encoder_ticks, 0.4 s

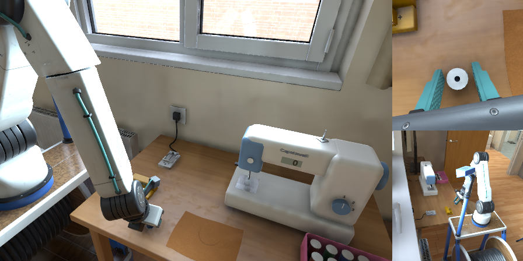R joints -1 31 135 62 33 -155, 623 82 24, -6 48 -87, 99 12 0, 42. Camera 916 -306 611, -32 81 -49, 92 39 4
2042,2403,3584,2751,2427,289,42

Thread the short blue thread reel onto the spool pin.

2042,2419,3582,2770,2420,267,42
